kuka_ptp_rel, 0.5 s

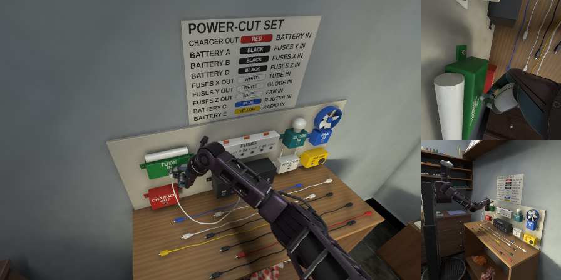R joints 51 16 -48 78 59 -69 152, 599 54 1024, 38 89 -26, -3 -27 -96, 0, tips 12 31 103, 13 49 106, 6 38 53, -9 36 47, -18 35 43. Torso joints 783. Base. Head -8 38. Camera 136 -14 1518, 78 -11 -61, -14 -99 0

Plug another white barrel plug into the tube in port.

PTP_REL {A1 -1.77, A2 1.38, A3 0.20, A4 2.67, A5 -0.89, A6 1.93, A7 -0.78}
SET_thumb({thumb_x -2.2, thumb_y -8.9, thumb_z 4.7})
SET_index({index_x -2.5, index_y 10.4, index_z 7.0})
